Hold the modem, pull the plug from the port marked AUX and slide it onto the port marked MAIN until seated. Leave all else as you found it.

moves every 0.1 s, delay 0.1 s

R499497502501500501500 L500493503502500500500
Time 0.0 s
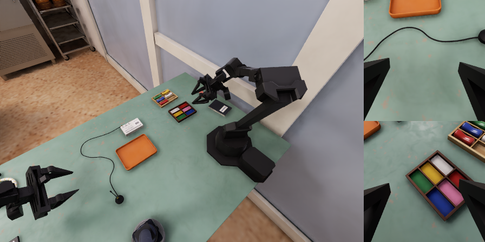C551 R513635396429570498507511599066 L410644300554570548553516417066 E460551

E510499
E536496
E569493
L501493503 E599490
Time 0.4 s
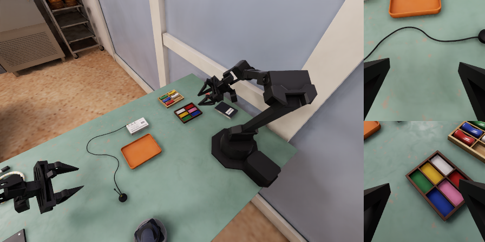C551 R520635395429570501511510599066 L413644304556570545550516415066 E464550

E613489
E608489
E583491
hold
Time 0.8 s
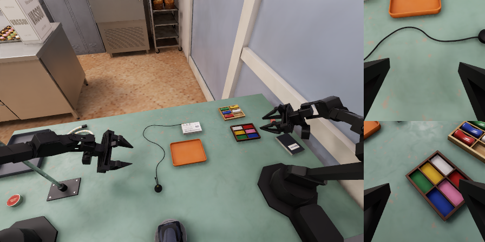C548 R588635370436570531552510585066 L453644333570570517509516402066 E493547

L502493502
hold
hold
hold
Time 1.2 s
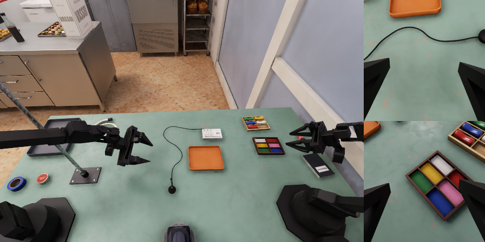C547 R608637358442570541566511575066 L467645344572570506492516402066 E497547

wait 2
R490497509502497500500
R479497516504494501500
R465498525505488501500
R456499530505485501500
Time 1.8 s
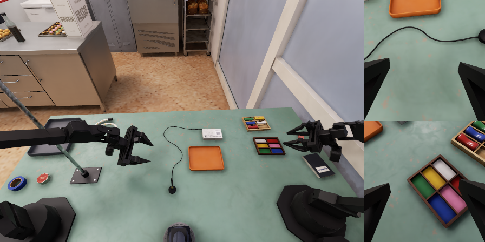C547 R604637359440569540563510577066 L468645344572570505492516402066 E497547

R450500533505483500500
R446500533505482500500
R444502533506482501500
R443504532505482501500
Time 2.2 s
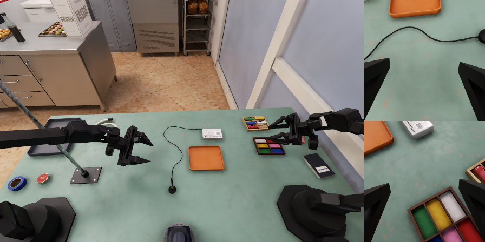C547 R588639368433568530546507588066 L468645344572570505492516402066 E497547

R442506531505483501500
R441507531505483501500
R441507530505483502500
R442508529505483502500
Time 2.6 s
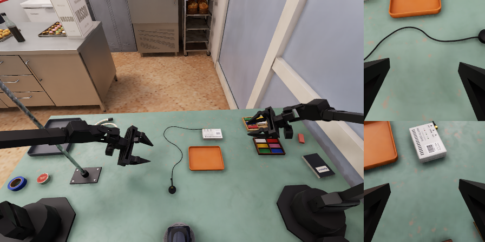C547 R567643378427566516525504597066 L468645344572570505492516402066 E497547

R443508528504483502500
R444509527504484502500
R448511525504486502500
R453512521504488502500
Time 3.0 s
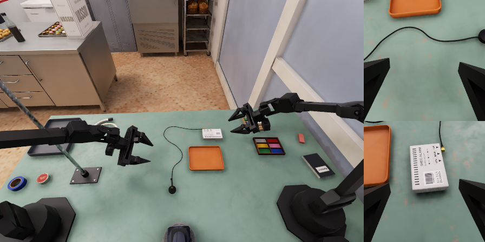C547 R550648385424565505507501600066 L468645344572570505492516402066 E497547

R463511516504491501500
R473509511
R483505508502497501500
R490501507
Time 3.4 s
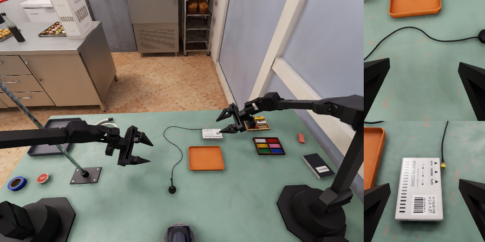C547 R541653388424565499499500600066 L468645344572570505492516402066 E497547

hold
hold
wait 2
R495494502503501498500
R494496499503502494500
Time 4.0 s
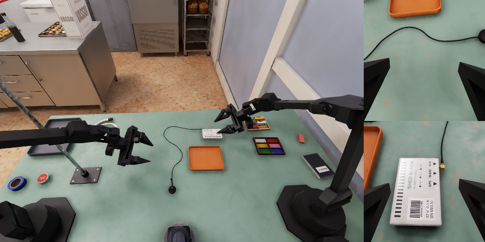C547 R540654389424565499499500600066 L468645344572570505492516402066 E497547

R492501497502504489500
R491504495502504486500
R492506495502503487500
R494507496502502490500
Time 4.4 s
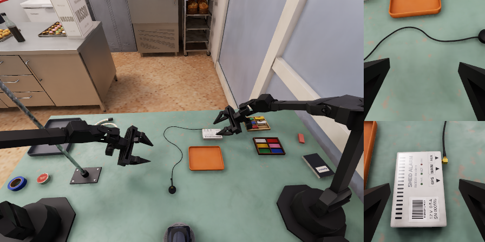C547 R539658387433574501504502600066 L468645344572570505492516402066 E497547

R497503499502501494500
R499500501
hold
R499497502501500499500
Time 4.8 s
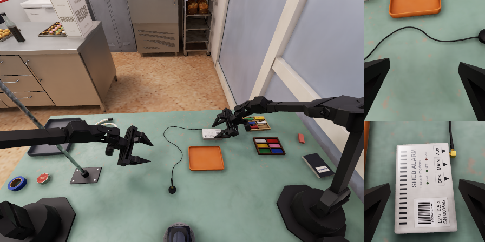C547 R538661386438579502505502600066 L468645344572570505492516402066 E497547

hold
hold
R497498501500500500500
R497501501
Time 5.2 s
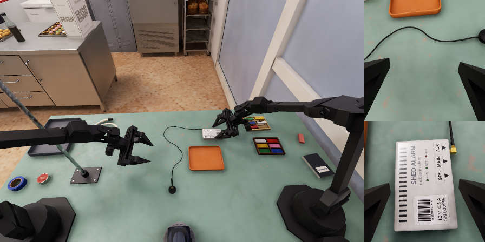C547 R538661386439580502505502600066 L468645344572570505492516402066 E497547

R497505501499500501500
R496508501
R497507502500501501500
R497505502
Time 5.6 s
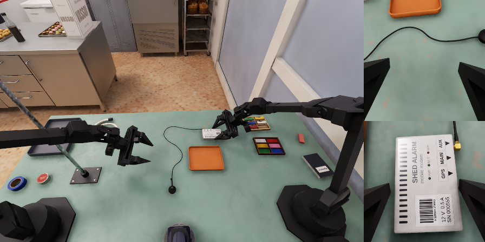C547 R538664385440580500505504600066 L468645344572570505492516402066 E497547

hold
R497500501
hold
hold
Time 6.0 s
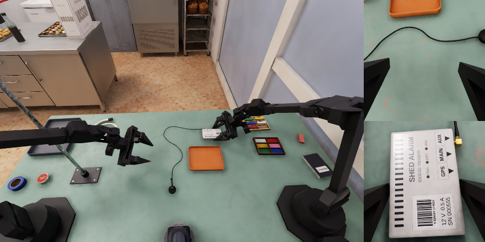C547 R538666386440580501506504600066 L468645344572570505492516402066 E497547

hold
R497497501501500501460
R497497501501500501460
R498497501501500501460
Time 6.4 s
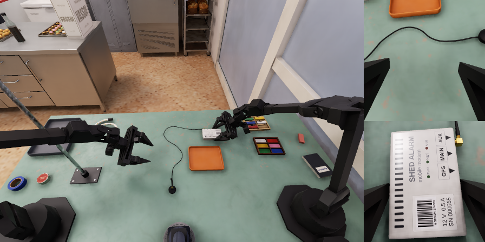C547 R538666386440580501506504600061 L468645344572570505492516402066 E497547

R498497501501500500490
R498497501501500500490
R498497501501500500490
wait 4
R494482499503498501500 L507490503498498498460
R491468497506496503500 L512488504494496498460
R487457490511491505500 L520485506489493497464
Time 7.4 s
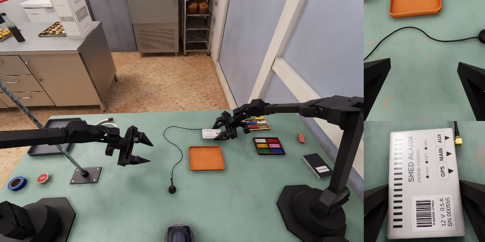C547 R538666386440580501506504600059 L468645344571570505493515401060 E497547

R484451485515487507500 L524485506486492497500
R482455479517485508500 L526484506484491497500
R481462476517485508500 L526483507483490498500
R482467475517485508500 L525483507482490498500
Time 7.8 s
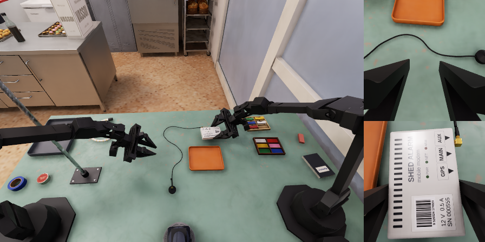C547 R534656380436576502492491599059 L474642346572569501505496400024 E497547

R483471476517485508500 L525483508483490498500
R484474477517485508500 L525483508483490497500
R484475478516486508500 L525482509483490497500
R484477478516486508500 L526482508483490497500
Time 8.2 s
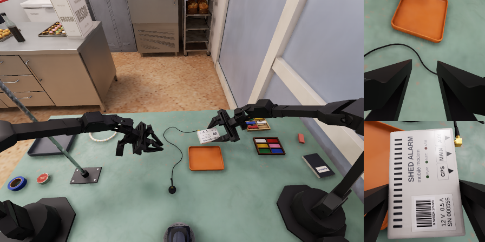C547 R530651373431572502477475594059 L480640347573568496516477404024 E497547

R484478479516486508500 L527482508482490497500
R484480479517485508500 L527482508482489497500
R484480479517485508500 L528483509482489497500
R484481478516485508500 L528482510482489497500
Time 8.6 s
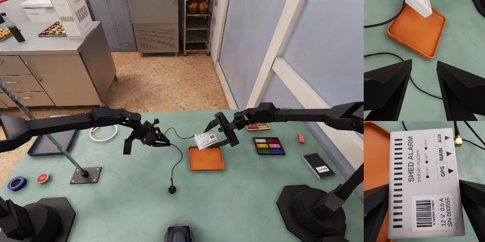C547 R525648366426568501463459583059 L487636350575566491528456414024 E497547

R484482477516486508500 L528483509483489497500
R484483478515487508500 L527483509483489497500
R485483479513488507500 L527484508483489497500
R488484483510490506500 L525485507484490496500
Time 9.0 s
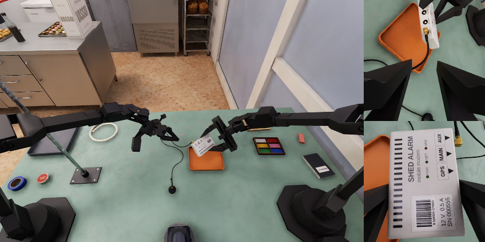C547 R521647358422563498453444568059 L495634353577563488538439430024 E497547

R491485487508493505500 L523487507486490496500
R494486492506495505500 L520490507489492497500
R495487495 L516492507493493497500
L512493506496496497500
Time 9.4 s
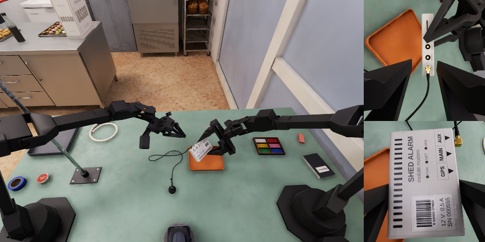C547 R518646354421561495448437558059 L501633355579559486545428447024 E497547

L508492505499497497500
R497488499
hold
hold
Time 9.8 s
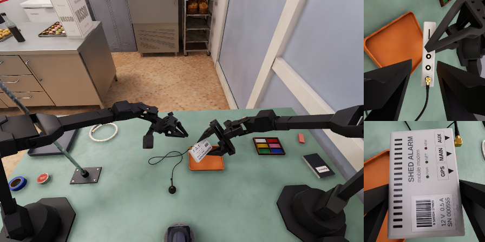C547 R518646353420560495449436557059 L503634356580558487546425452024 E497547

hold
hold
L504486497501500497494
L503484491502500496500
L504487485
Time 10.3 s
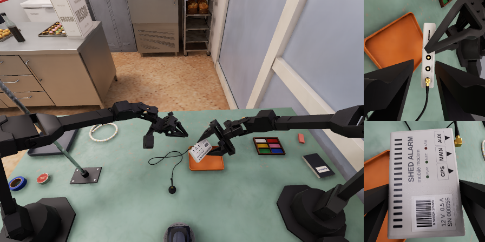C547 R518646353420560495449436557059 L503634356580558487546425452018 E497547

L505490480
L507490480501500496500
L507491482
L507497487500499498500
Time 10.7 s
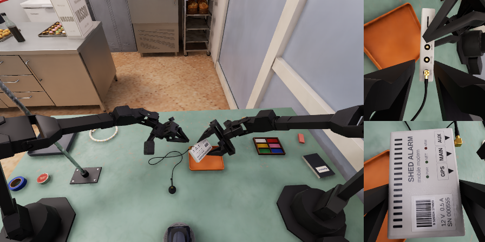C547 R518646353420560495449436557059 L504637350580558486546425452018 E497547

L506501491499499499500
L505500495
L503500497
hold
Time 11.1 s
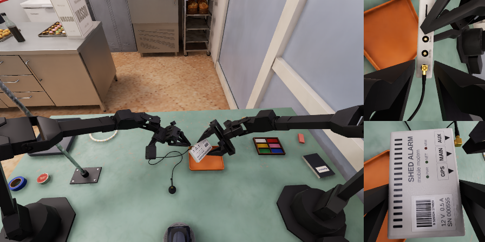C547 R518646353420560495449436557059 L506638348581557486546424453018 E497547

hold
hold
L503497498
L504498497
L504499495
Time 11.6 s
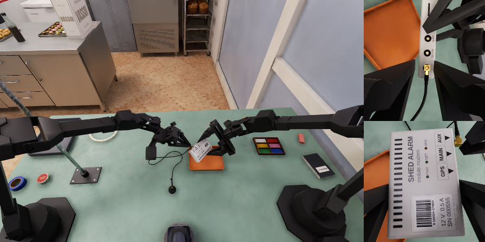C547 R518646353420560495449436557059 L506639348581558486546424453018 E497547

L505499494500499498500
L504499495
L503498496
L502497497
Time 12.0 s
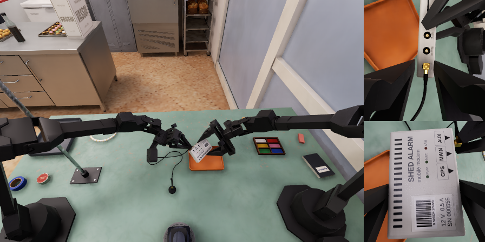C547 R518646353420560495449436557059 L507640346581557486545424453018 E497547

hold
hold
hold
L501495499500500499482
hold
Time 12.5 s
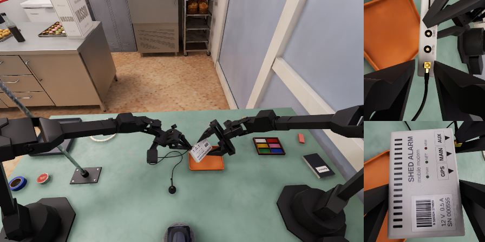C547 R518646353420560495449436557059 L507640346581557486546424454018 E497547

hold
L501495499
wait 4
R498489500 L500481504502499497500
R499490500502500502500 L499470507503499495500
L497464511504499495500
R499491499503499501500 L494461513
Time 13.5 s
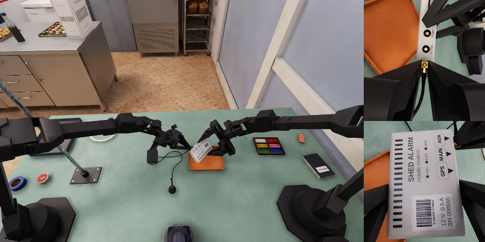C547 R518646353420560495449436557059 L507640345581557486545424454005 E497547

R500493499 L493460516504498494500
R501495500 L493460519
R502497500 L493460522
L493460522
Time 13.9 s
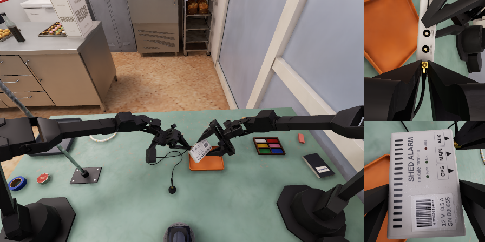C547 R517644352420559495449436557059 L506639345581557485545424454005 E497547

L494461521
R500495501501499501500 L498469511504498495500
R499494501
hold
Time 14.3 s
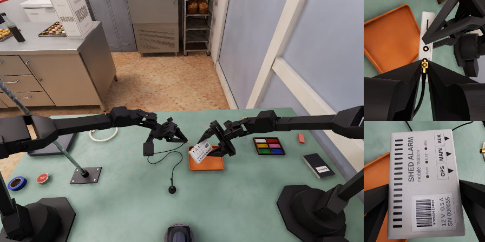C547 R518646352420560495448436556059 L503635351582556488545424454005 E497547

hold
hold
L505483501502500497500
L508489501501499498500
L512493499501499499500
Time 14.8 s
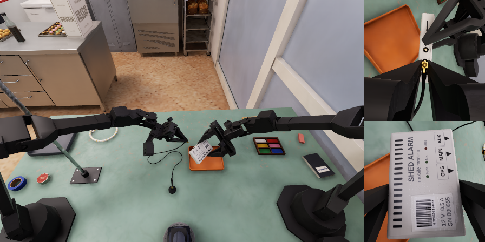C547 R518646352420560494447436556059 L504635351582556488545424454005 E497547

L515497498
L516499497501500500500
L514498497
L511495498
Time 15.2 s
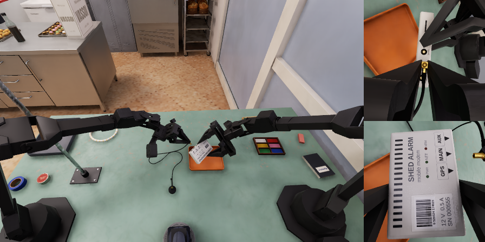C547 R518646352420560494447436556059 L507636350582557488546424455005 E497547

L509494499
hold
L506492501
hold
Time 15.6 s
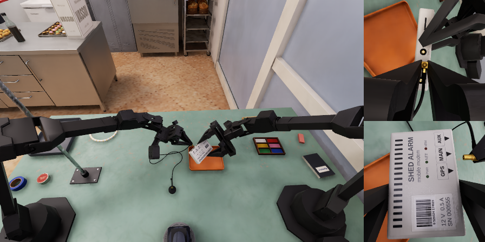C547 R518646352420560494447436556059 L508638349581557488547424454005 E497547

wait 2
L504495499500500498500
L503500496500500499500
L503502495
L503502495
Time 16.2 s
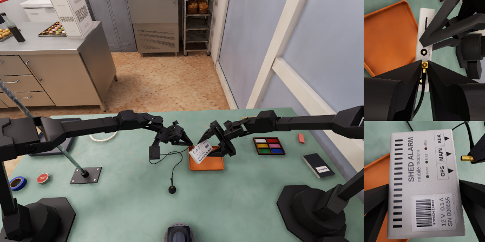C547 R518646352420560494447436556059 L509638348581557488547424454005 E497547

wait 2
L502498498
hold
L502498498
hold
